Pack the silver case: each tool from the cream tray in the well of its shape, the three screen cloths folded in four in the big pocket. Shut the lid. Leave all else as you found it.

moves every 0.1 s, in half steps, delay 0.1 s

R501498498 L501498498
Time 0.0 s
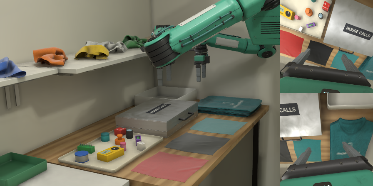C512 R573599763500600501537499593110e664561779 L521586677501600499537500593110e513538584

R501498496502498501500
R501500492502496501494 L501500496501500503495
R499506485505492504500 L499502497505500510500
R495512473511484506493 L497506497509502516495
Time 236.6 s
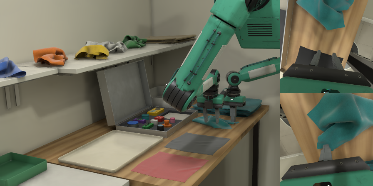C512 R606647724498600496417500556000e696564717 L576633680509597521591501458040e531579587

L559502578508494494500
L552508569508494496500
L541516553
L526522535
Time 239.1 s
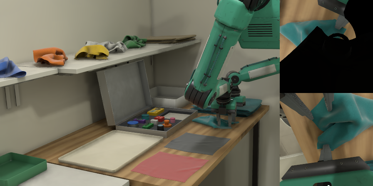C512 R606647724498600497417500556000e696565716 L593646701511596527593500462040e548581603

hold
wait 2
L501500498
L501502498
L500504500
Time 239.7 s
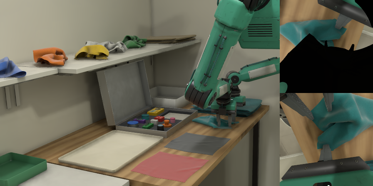C512 R606647724498600497417500556000e696565716 L593647701511596527593500462040e548581603

L502504501
hold
L503502499500500500495
L501504498
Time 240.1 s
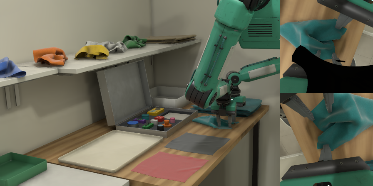C512 R606647724498600497417500556000e696565716 L593647702511596527593500462040e549581603

hold
hold
L501504498500500500494
hold
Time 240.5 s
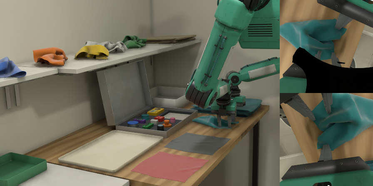C512 R606647724498600497417500556000e696565716 L593647702511596527593500462029e549581603

L499504497502500501493
hold
L499504497499498502492
hold
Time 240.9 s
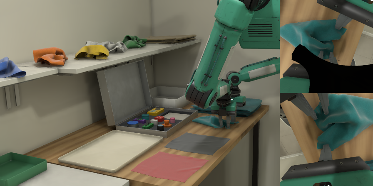C512 R606647724498600497417500556000e696565716 L593647702511595527593500462014e549581603

L499504497500500500493
L499504497500500500493
L499504497500500500495
hold
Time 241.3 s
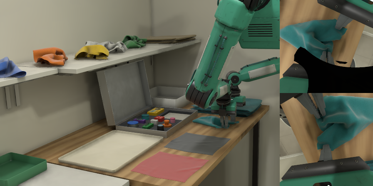C512 R606647724498600497417500556000e696565716 L593647702511596527593500463005e549581603

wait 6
L499500497
L499500496499500502500
L498494493
L498486489
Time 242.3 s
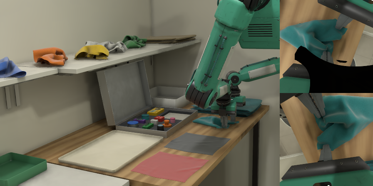C512 R606647724498600497417500556000e696565716 L593647701511596527593500463002e549581603

L492484480497504503500
L488488474492506504500
L484492469490510505500
L479494465489512507500
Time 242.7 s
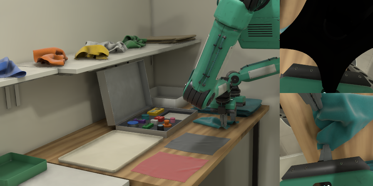C512 R606647724498600497417500556000e696565716 L591645697510597523592501460002e546581601

L477498462487512506500
L478500460487512506500
L479498463487512506500
L482498468490510505500
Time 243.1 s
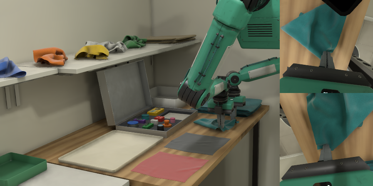C512 R606647724498600497417500556000e696565716 L586644689506599513587501451002e541580599

L488498479492508504500
L494500487
L498500493497502501500
hold
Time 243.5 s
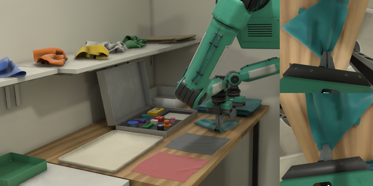C512 R606647724498600496417500556000e696565716 L584645686505599509585500447002e539579598

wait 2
R501500498
R503500499502500501500
R503496499
R503492497500500500530
